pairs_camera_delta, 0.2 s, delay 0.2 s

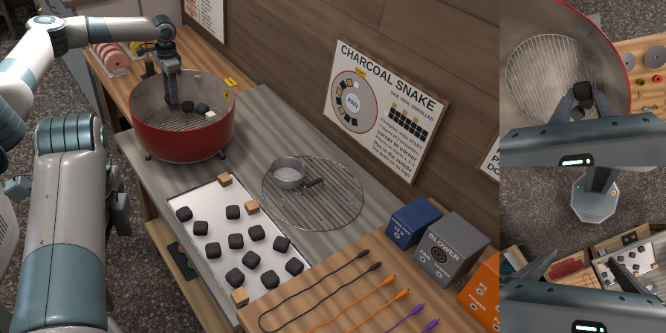R -219 160 675, -3 72 70, -1 -70 72, 128. L -284 -253 1503, -3 72 69, -50 -61 62, 43. Base. Camera 1034, 3 -72 -70

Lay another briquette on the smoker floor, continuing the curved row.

R: position x=+0 y=+0 z=+0 rotation rx=+0.0 ry=+0.0 rz=+0.1 | L: position x=-4 y=+27 z=+52 rotation rx=+0.7 ry=+0.2 rz=+0.0 grip=-9
